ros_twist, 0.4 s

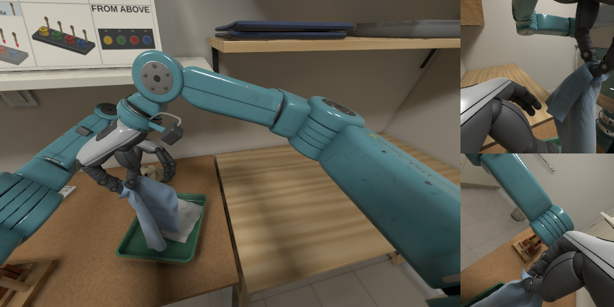R 416 149 315, -1 11 -99, -15 98 11, 0, tips 14 36 124, 20 48 124, 4 47 125. L 507 129 232, -64 -5 -77, 10 98 -15, 58, tips 15 -10 124, 21 -84 125, 4 -83 125. Base. Head -12 38. Camera 178 -18 552, 77 -16 -62, -21 -98 0

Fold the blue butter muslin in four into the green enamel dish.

right_twist: {linear: {x: 0.000, y: 0.000, z: 0.000}, angular: {x: 0.00, y: 0.00, z: 0.00}}
right_gripper: {position: 0.000}
right_thumb: {thumb_x: 0.000, thumb_y: 0.000, thumb_z: 0.000}
right_index: {index_x: 0.000, index_y: 0.000, index_z: 0.000}
right_middle: {middle_x: 0.000, middle_y: 0.000, middle_z: 0.000}
left_twist: {linear: {x: -0.007, y: 0.001, z: 0.005}, angular: {x: 0.00, y: 0.00, z: 0.00}}
left_gripper: {position: 0.059}
left_thumb: {thumb_x: 0.000, thumb_y: 0.000, thumb_z: 0.000}
left_index: {index_x: 0.000, index_y: 0.000, index_z: 0.000}
left_middle: {middle_x: 0.000, middle_y: 0.000, middle_z: 0.000}
cmd_vel: {linear: {x: 0.000, y: 0.000}, angular: {z: 0.000}}
head: {pan: 0.00, tilt: 0.00}
